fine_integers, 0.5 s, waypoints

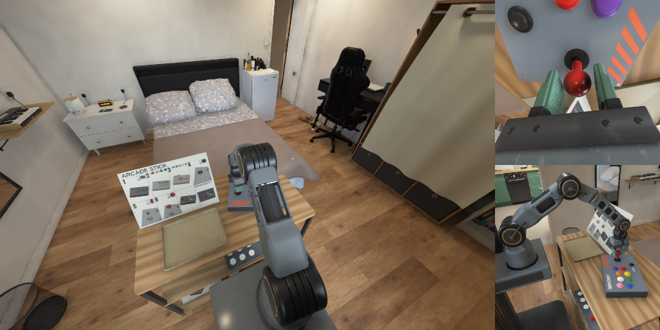R 587 -59 109, -1 0 -100, -99 11 1, 42. Base. Camera 16 133 817, 68 -30 -67, -40 -92 0
58681,-5870,10918,20948,-23309,-102,4196,0,0,0

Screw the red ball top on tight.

58691,-5864,10897,30210,-8509,-88,4196,-2,0,-5
